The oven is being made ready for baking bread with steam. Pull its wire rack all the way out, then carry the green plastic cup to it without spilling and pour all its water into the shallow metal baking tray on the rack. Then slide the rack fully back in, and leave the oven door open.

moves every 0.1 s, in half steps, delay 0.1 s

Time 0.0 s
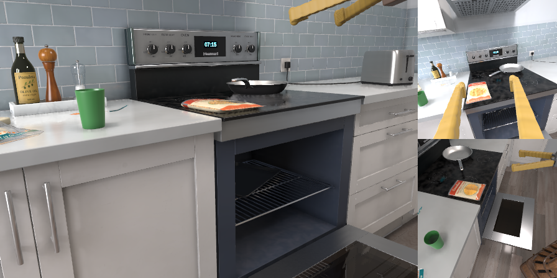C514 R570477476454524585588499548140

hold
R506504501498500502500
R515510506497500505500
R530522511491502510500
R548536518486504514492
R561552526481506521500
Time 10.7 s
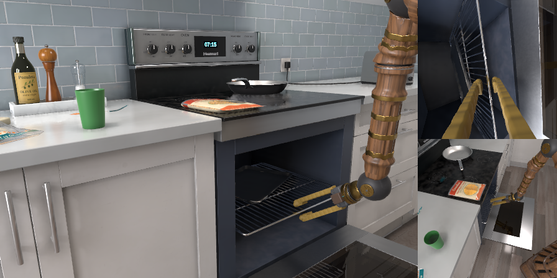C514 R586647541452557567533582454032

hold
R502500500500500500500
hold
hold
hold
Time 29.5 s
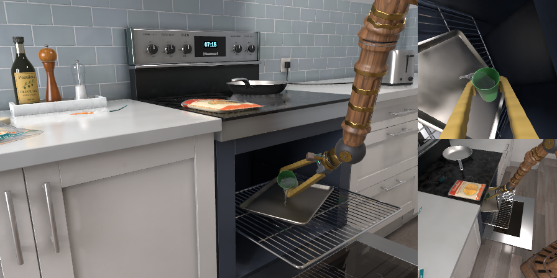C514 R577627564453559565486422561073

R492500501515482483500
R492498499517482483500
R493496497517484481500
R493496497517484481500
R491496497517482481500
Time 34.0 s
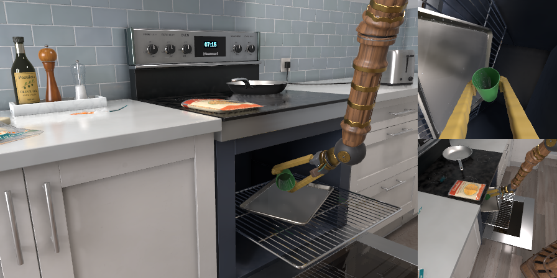C514 R573620558451555568445421525072

R517460455461538543500
R518454438464534538500
R521446419467526534500
R520436401470520529500
R512428392474518527500
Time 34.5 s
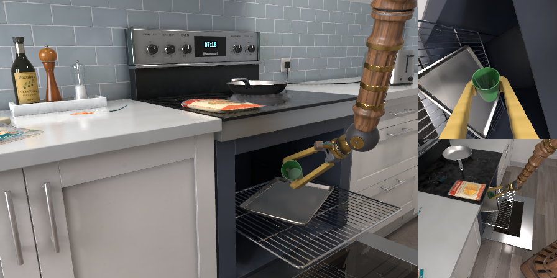C514 R577609544451559565486422561072

R502424390474516525500
R490422392476512524500
R477418396476510524500
R462416405475508522500
R450416409477506520500
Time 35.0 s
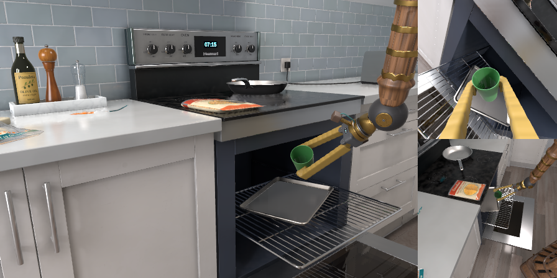C514 R577588515447561559515438577072

R439414415479504518500
R430414422481504517500
R421416428482502515500
R416418433484498515500
R409418440484498513500
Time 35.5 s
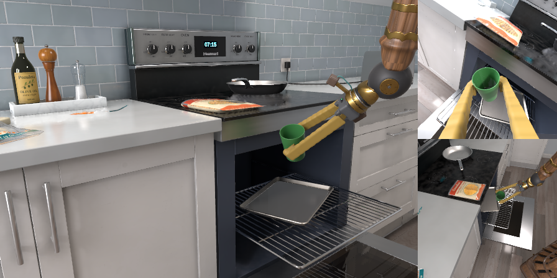C514 R557563491441562551530458586072

R405420443484498513500
R406420445484498513500
R406418445486496513500
R406420445486496511500
R404422445484498511500
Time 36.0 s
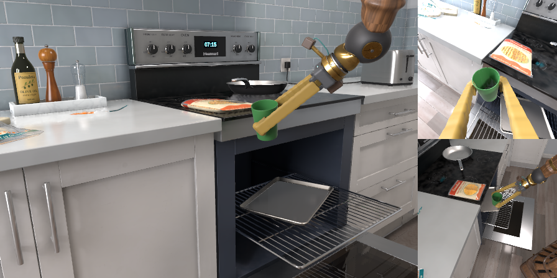C514 R535544477435562543534473590072

R398424448484496511500
R393430453486496511500
R388436460488494510500
R383442465489492508500
R375454470489492508500
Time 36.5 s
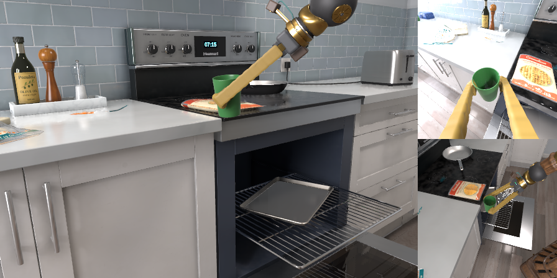C514 R507524464430563534534488593072

R370462477489492508500
R368470486491490506500
R367480494493488505500
R366490500495486505500
R365498506497486505500
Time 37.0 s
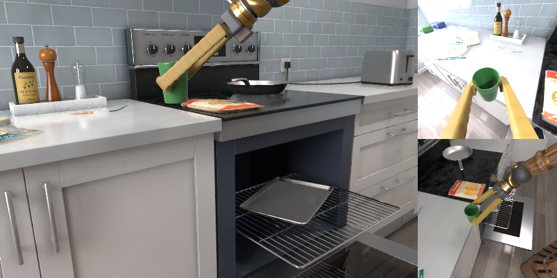C514 R469515459426563522527499596072

R364506513499486504500
R365512518501486504500
R373516519503488504500
R382518520503488504500
R401522516501490504500
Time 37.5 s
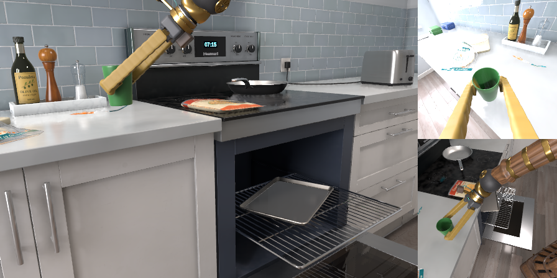C514 R434518462424563512516500599072

R425528513501492504500
R452526506
R478524504
R494512503
R498506500
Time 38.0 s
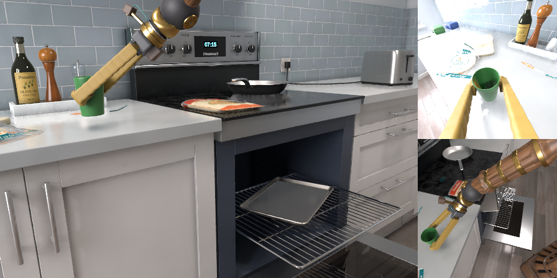C514 R420525465422562508511500599072

R500500500
hold
hold
hold
R500508500
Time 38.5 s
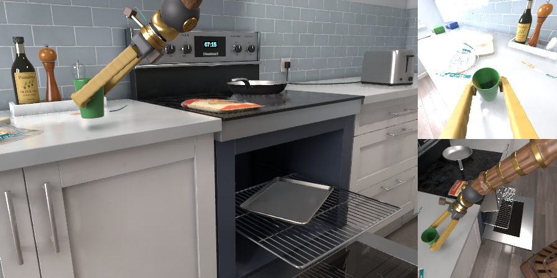C514 R420525465422562509511500599072

R500516500
R500524500
R500528500
R500522500
R500514500500500500527
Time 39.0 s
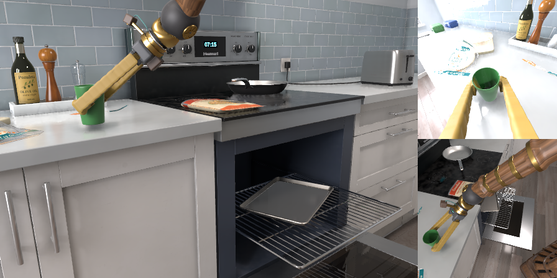C514 R420530465422562508511500599072

R500508500
hold
hold
hold
hold
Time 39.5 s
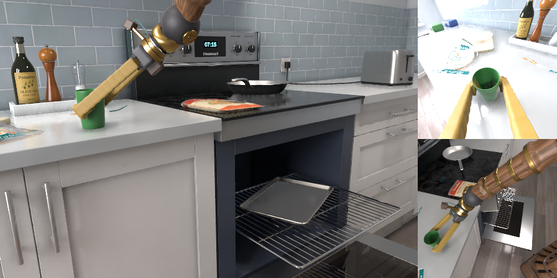C514 R420532465422562508511500599076

hold
hold
hold
hold
R512490498
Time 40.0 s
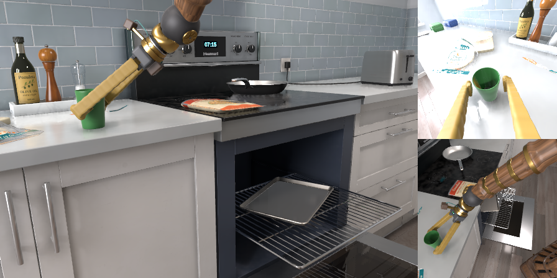C514 R420532465422562508511500599099

R526480498
R550460496
R572446492
R596444492498502500500
R614454493496506501500
